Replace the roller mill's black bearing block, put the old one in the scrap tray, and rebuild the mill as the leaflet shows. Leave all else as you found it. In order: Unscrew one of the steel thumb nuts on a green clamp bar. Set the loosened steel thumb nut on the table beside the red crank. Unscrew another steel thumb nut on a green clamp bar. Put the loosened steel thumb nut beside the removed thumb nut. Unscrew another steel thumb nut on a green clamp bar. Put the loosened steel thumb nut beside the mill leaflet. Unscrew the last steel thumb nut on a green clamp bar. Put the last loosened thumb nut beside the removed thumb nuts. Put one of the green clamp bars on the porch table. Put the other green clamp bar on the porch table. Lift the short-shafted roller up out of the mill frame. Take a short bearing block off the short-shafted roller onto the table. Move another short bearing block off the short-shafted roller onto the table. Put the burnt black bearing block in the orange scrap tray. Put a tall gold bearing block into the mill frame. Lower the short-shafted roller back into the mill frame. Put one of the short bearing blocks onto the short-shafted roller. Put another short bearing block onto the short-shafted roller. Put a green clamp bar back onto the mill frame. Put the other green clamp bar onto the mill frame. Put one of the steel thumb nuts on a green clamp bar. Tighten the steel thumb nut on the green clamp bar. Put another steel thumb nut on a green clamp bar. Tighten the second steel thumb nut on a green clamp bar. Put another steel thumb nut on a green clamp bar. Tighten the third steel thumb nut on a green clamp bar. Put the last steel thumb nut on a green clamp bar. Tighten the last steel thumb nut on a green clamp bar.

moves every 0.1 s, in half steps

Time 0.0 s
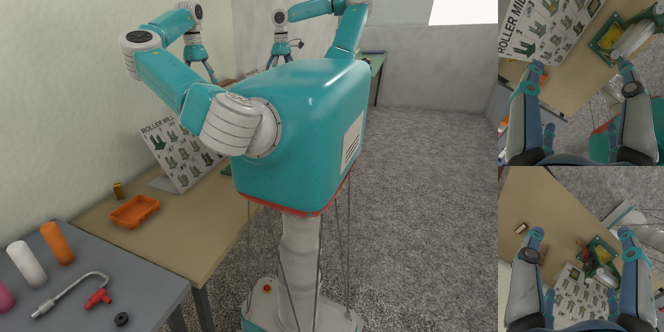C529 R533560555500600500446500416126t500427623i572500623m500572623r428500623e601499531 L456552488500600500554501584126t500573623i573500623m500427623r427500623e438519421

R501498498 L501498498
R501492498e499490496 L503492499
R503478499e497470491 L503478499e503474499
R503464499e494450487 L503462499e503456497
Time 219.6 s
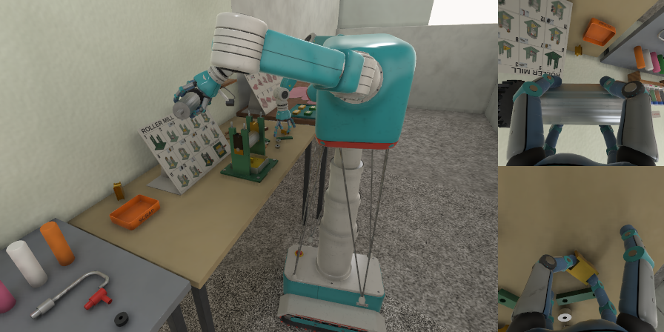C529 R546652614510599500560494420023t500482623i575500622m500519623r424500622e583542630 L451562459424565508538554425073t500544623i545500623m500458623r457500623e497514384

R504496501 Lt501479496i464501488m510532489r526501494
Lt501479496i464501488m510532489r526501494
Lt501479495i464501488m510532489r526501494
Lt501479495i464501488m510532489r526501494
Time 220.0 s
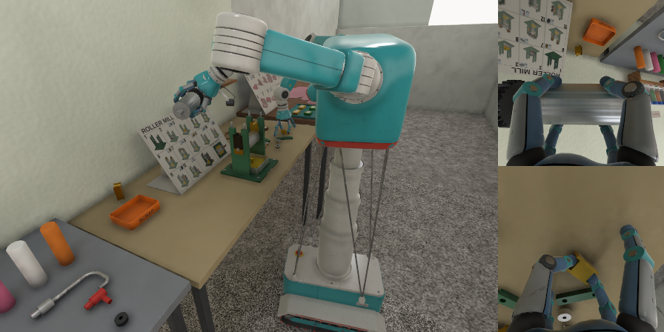C529 R546652614510599500560494420023t500482623i575500622m500519623r424500622e583542630 L451562459424565508538554425073t500544623i545500623m500458623r457500623e497514384

Lt501479495i464501488m510532489r526501494
Lt501479495i464501488m510532489r526501494
Rt500506498m500492497 Lt501479495i464501488m510532489r526501494
Rt500499500m500499500 Lt501479495i464501488m510532489r526501494
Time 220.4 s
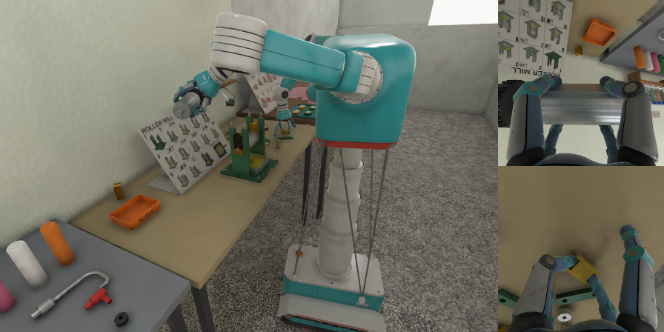C529 R546652614510599500560494420024t500482623i575500622m500519623r424500622e583542630 L451562459424565508538554425073t500544623i545500623m500458623r457500623e497514384

Rt500499500m500501500 Lt501479495i464501488m510532489r526501494
Rt500498500m500503500 Lt501479495i464501488m510532489r526501494
Rt500497499m500504499 Lt501479495i464501488m510532489r526501494
Rt500492500i506500497m500507500r494500497 Lt501479496i464501488m510532490r526501494
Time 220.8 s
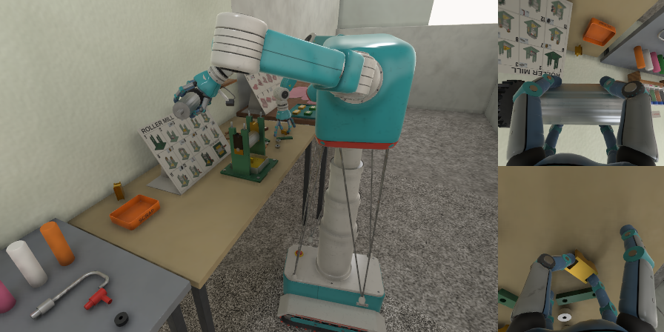C529 R546652614510599500560494420030t500479623i575500622m500522623r424500622e583542630 L451562459424565508538554425073t500544623i545500623m500458623r457500623e497514384

Rt500493500i513500493m500505500r488500493 Lt501479496i464501488m510532490r526501494
Ri514500492 Lt501479495i464501488m510532489r526501494
Ri513500492r489500493 Lt501479495i464501488m510532489r526501494
Ri509500493m500501500r490500493 Lt501479495i464501488m510532489r526501494
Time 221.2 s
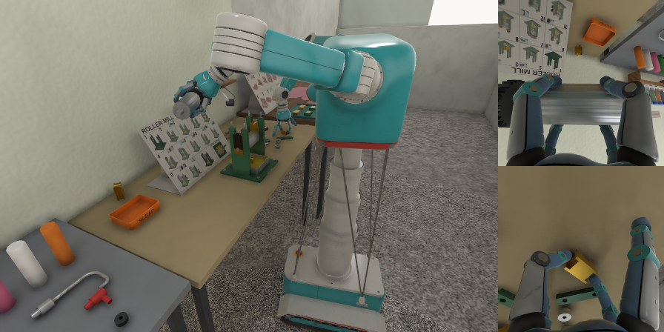C529 R546652614510599500560494420041t500472623i589500614m500527623r413500615e583542630 L451562459424565508538554425073t500544623i545500623m500458623r457500623e497514384

Ri507500495r492500494 Lt501479495i464501488m510532489r526501494
Rr495500496 Lt501479495i464501488m510532489r526501494
Ri502500498 Lt501479496i464501488m510532490r526501494
Ri501500499r498500498 Lt501479496i464501488m510532490r526501494
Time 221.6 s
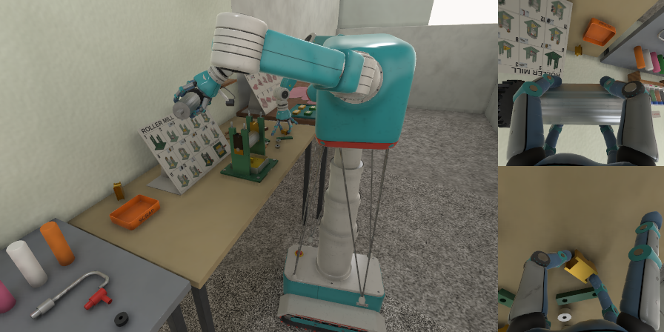C529 R546652614510599500560494420042t500472623i594500610m500528623r404500609e583542630 L451562459424565508538554425073t500544623i545500623m500458623r457500623e497514384

Ri502500498 Lt501479495i464501488m510532489r526501494
R503490499i503500497 Lt501479495i464501488m510532489r526501494
R503474499r498500498 Lt501479495i464501488m510532489r526501494
R502464501 Lt501479495i464501488m510532489r526501494
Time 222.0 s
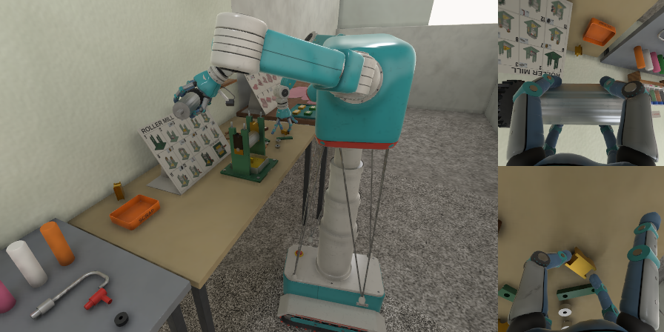C529 R546648614510599500560494420042t500472623i594500610m500528623r405500610e584541630 L451562459424565508538554425073t500544623i545500623m500458623r457500623e497514384

R504464499i502500498 Lt501479496i464501488m510532490r526501494
R504474499 Lt501479496i464501488m510532490r526501494
Lt501479495i464501488m510532489r526501494
R502496501 Lt501479495i464501488m510532489r526501494
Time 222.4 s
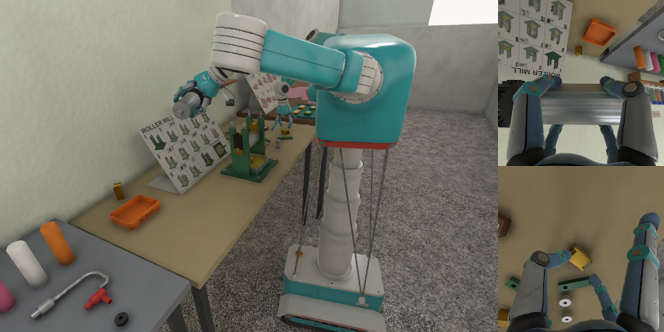C529 R546644614510599500560494420042t500472623i594500611m500528623r405500610e587538630 L451562459424565508538554425073t500544623i545500623m500458623r457500623e497514384

Lt501479495i464501488m510532489r526501494
Lt501479496i464501488m510532490r526501494
Rt500498501i501500499m500502501r499500499 Lt501479496i464501488m510532490r526501494
Rt500487503i496500503m500513503r504500503 Lt501479495i464501488m510532489r526501494
Rt500471504i488500508m500529504r513500509 Lt501479495i464501488m510532489r526501494
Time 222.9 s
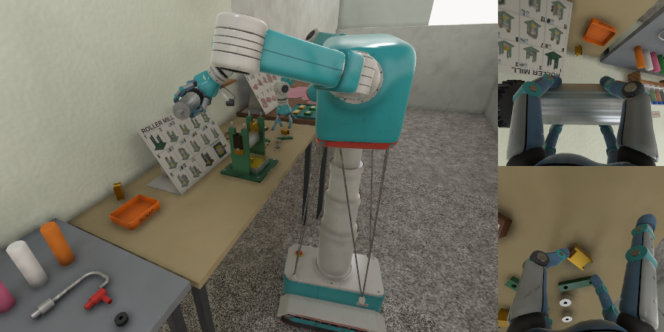C529 R546644614510599500560494420056t500464626i590500614m500534625r409500613e587538630 L451562459424565508538554425073t500544623i545500623m500458623r457500623e497514384

Rt500464500i483500510m500539500r519500511 Lt501479495i464501488m510532489r526501494
Rt500469496i485500507m500533496r516500508 Lt501479496i464501488m510532490r526501494
Ri492500503m500520496 Lt501479496i464501488m510532490r526501494
Lt501479495i464501488m510532489r526501494
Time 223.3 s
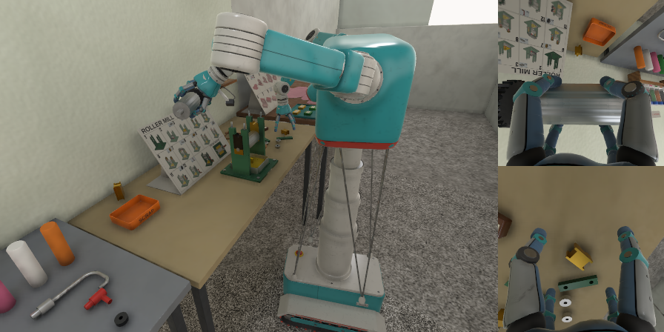C529 R546644614510599500560494420126t500429623i572500624m500571624r428500624e587538630 L451562459424565508538554425073t500544623i545500623m500458623r457500623e497514384

Rt500497499 Lt501479495i464501488m510532489r526501494
Lt501479495i464501488m510532489r526501494
Lt501479496i464501488m510532490r526501494
R503490499501498503500t500511501i492500500m500491500r508500500 Lt501479496i464501488m510532490r526501494
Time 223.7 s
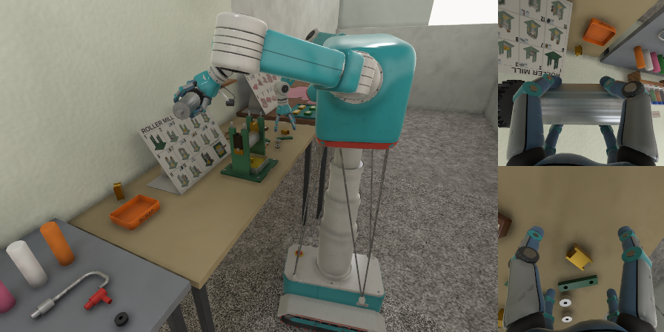C529 R546644614510599500560494420126t500428623i572500623m500573623r428500623e587538630 L451562459424565508538554425073t500544623i545500623m500458623r457500623e497514384

R501472496501494504500t500513501i488500500m500488500r512500500 Lt501479495i464501488m510532489r526501494
R495450484501488504500t500512500i489500500m500490499r511500500 Lt501479495i464501488m510532489r526501494
R488430467502480507500t500507499i490500499m500491499r511500499 Lt501479495i464501488m510532489r526501494
R478420451503476509500t500505500i489500500m500490500r511500500 Lt501479496i464501488m510532490r526501494
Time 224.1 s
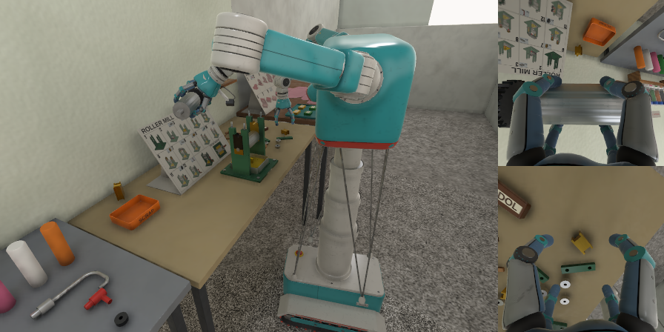C529 R544633609506600502568498427102t500442623i558500623m500558623r443500623e590533630 L451562459424565508538554425073t500544623i545500623m500458623r457500623e497514385

R472422438503474511500t500504500i489500500m500489500r511500500 Lt501479496i464501488m510532490r526501494
R468426431503474509500t500505500i488500500m500488500r512500500 Lt501479496i464501488m510532490r526501494
R466430428505474510500t500506500i488500500m500489500r512500500e469474492 Lt501479495i464501488m510532489r526501494
R467430426505474510500t500508500i488500500m500488500r512500500 Lt501479495i464501488m510532489r525501494
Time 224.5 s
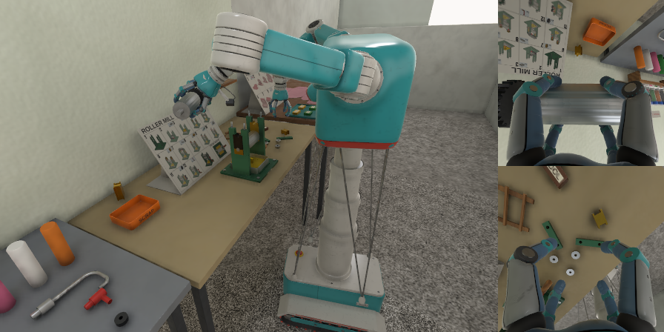C529 R535617594497600505581505442083t500449623i544500623m500545623r457500623e587527629 L451562459424565508538554425073t500544623i545500623m500458623r457500623e497514385

R467430426506476508500t500508500i488500500m500488500r512500500 Lt501479495i464501488m510532489r525501494
R467430426506476508500t500509500i495500500m500490500r505500500 Lt501479496i464501488m510532490r526501494
R467430426506474508500t500508500i495500500m500495500r505500500 Lt501479496i464501488m510532490r526501494
R465430426506474508500t500511500i497500500m500497500 Lt501479496i464501488m510532490r526501494
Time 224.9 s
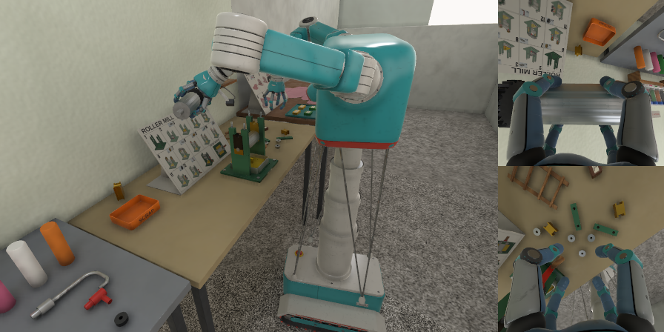C529 R527602578490599508590512458062t500459624i536500623m500535623r465500623e576523626 L451562459424565508538554425073t500544623i545500623m500458623r457500623e497514385

R465432426508476507500t500503499i492500498m500493498r508500498 Lt501479495i464501488m510532489r526501494
R464436423508476507500t500503500i498500500m500499500r501500500e427470460 Lt501479495i464501488m510532489r525501494
R461444420508474509500t500503499i497500499m500497499r503500499e426466451 Lt501479495i464501488m510532489r525501494
R458456415508474509500t500508498i492500498m500492498r508500498 Lt501479496i464501488m510532490r526501494
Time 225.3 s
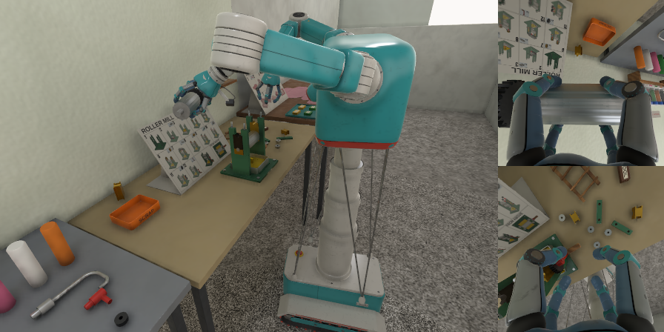C529 R517590561483598512595520477053t500465623i531500623m500531623r469500622e561517617 L451563459424565508538554425073t500544623i545500623m500458623r457500623e497514385

R457468411508476507500t500501500i499500500m500499500r501500500 Lt501479496i464501488m510532490r526501494
R455478406510476507500t500500501i503500501m500503501r496500501 Lt501479496i464501488m510532490r526501494
R454486407510476507500 Lt501479495i464501488m510532489r526501494
R453492405510474507500i504500501m500504501e428492411 Lt501479495i464501488m510532489r525501494
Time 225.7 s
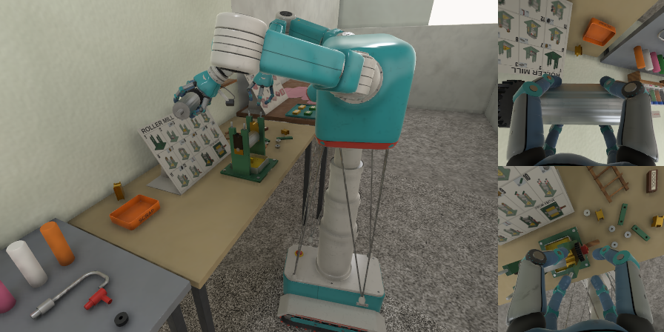C529 R506586541476596515597525496052t500466623i532500623m500532623r468500623e543515601 L451562459424565508538554425073t500544623i545500623m500458623r457500623e497514384

R455494406510476507500 Lt501479495i464501488m510532489r525501494
R454494403510476507500 L506492500t501479496i464501488m510532490r526501494
R453494405510476507500 Lt501479496i464501488m510532490r526501494
R455494406511476506500 Lt501479496i464501488m510532490r526501494
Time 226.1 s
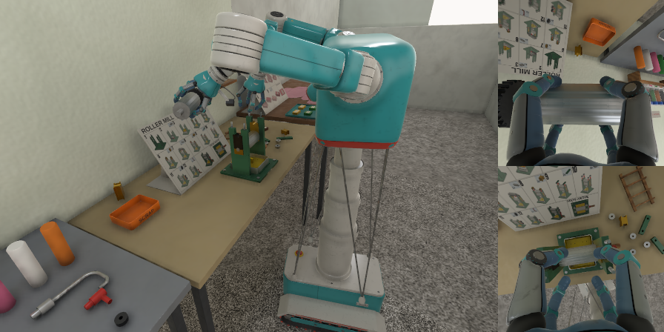C529 R494585521469593518594529516053t500466623i533500623m500533623r467500623e530514581 L451562459424565508538554425073t500544623i545500623m500458623r457500623e497514385

R455494406513478506500 Lt501479495i464501488m510532489r526501494
R460502416511480506500 Lt501479495i464501488m510532489r525501494
R469518433509484505500 Lt501479496i464501488m510532490r525501494
R482528458505488504500 Lt501479496i464501488m510532490r526501494
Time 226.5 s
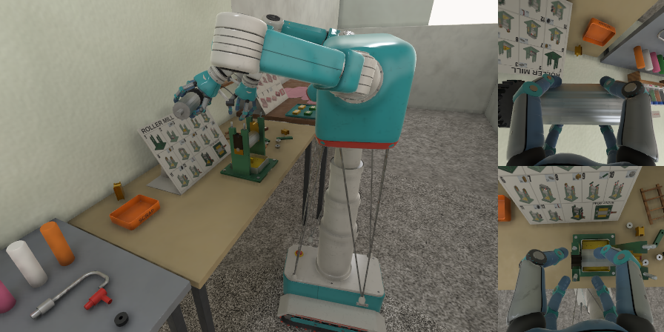C529 R486587505463591520590530531053t500466623i533500623m500533623r467500623e524517561 L451562459424565508538554425073t500544623i545500623m500458623r457500623e497514385

R493528481 Lt501479496i464501488m510532490r526501494
R501520496 Lt501479495i464501488m510532489r526501494
R504508501499500502500 Lt501479495i464501488m510532489r525501494
R504500501 Lt501479496i464501488m510532490r525501494
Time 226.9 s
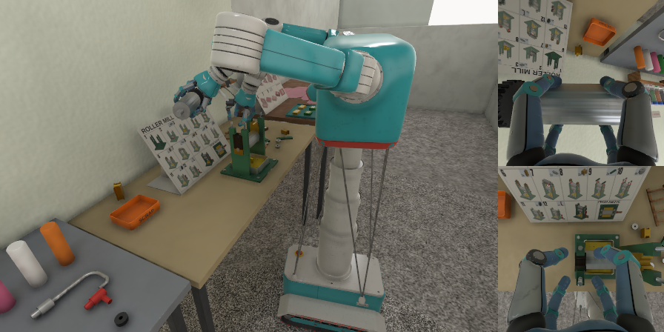C529 R485591503462590520590530532053t500466623i533500623m500533623r467500623e523520559 L451562459424565508538554425073t500544623i545500623m500458623r457500623e497514385

Lt501479496i464501488m510532490r526501494
Lt501479496i464501488m510532490r526501494
Lt501479495i464501488m510532489r526501494
Lt501479495i464501488m510532489r525501494
Lt501479496i464501488m510532490r525501494
Lt501479496i464501488m510532490r526501494
Lt501479496i464501488m510532490r526501494
Lt501479495i464501488m510532489r526501494
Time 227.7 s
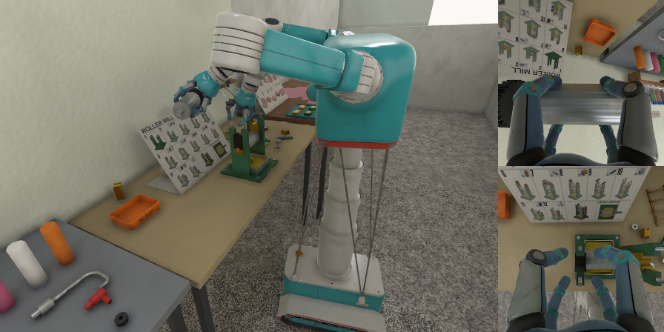C529 R485591503462590520590530532053t500466623i533500623m500533623r467500623e523520559 L451562459424565508538554425073t500544623i545500623m500458623r457500623e497514385

R504496499 Lt501479495i464501488m510532489r525501494
Lt501479496i464501488m510532490r525501494
Lt501479496i464501488m510532490r525501494
Lt501479496i464501488m510532490r526501494
Lt501479495i464501488m510532489r526501494
R504500501 Lt501479495i464501488m510532489r525501494
R503512499 Lt501479496i464501488m510532490r525501494
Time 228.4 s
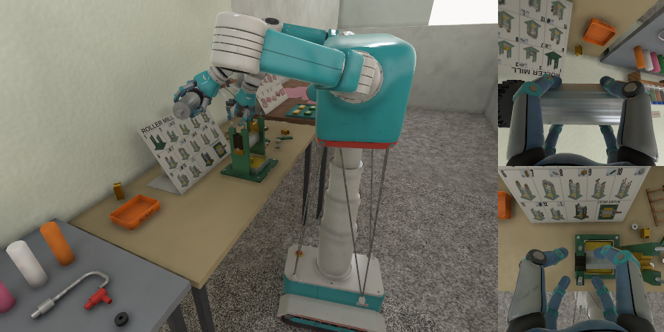C529 R485591503462590520590530532053t500466623i533500623m500533623r467500623e523520559 L451562459424565508538554425073t500544623i545500623m500458623r457500623e497514385

R503526499 Lt501479496i464501488m510532490r525501494
R503538499501500498500 Lt501479496i464501488m510532490r526501494
R503546499e495524490 Lt501479496i464501488m510532490r526501494
R503548499499500497500e495522488 Lt501479495i464501488m510532489r525501494
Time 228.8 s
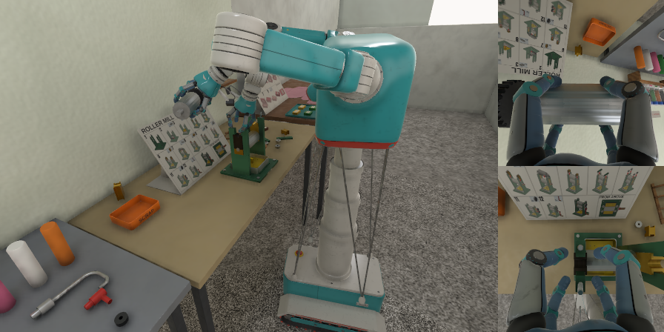C529 R485599503463591520590529532053t500466623i533500623m500533623r467500623e522524557 L451562459424565508538554425073t500544623i545500623m500458623r457500623e497514385

R503542499e496528494 Lt501479495i464501488m510532489r525501494
R503540499e496530494 Lt501479496i464501488m510532490r525501494
R503540499 Lt501479496i464501488m510532490r526501494
R503532499 Lt501479496i464501488m510532490r526501494
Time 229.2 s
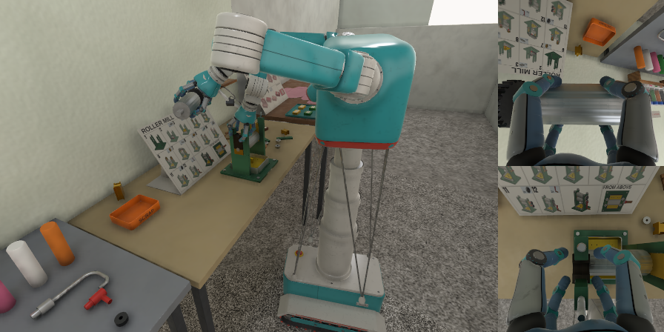C529 R485608503464591520590529532053t500466623i533500623m500533623r467500623e521530556 L451562459424565508538554425073t500544623i545500623m500458623r457500623e497514384

R504524499 Lt501479496i464501488m510532490r525501494
R504510501 Lt501479495i464501488m510532489r525501494
R504502501 Lt501479495i464501488m510532489r525501494
Lt501479496i464501488m510532490r525501494
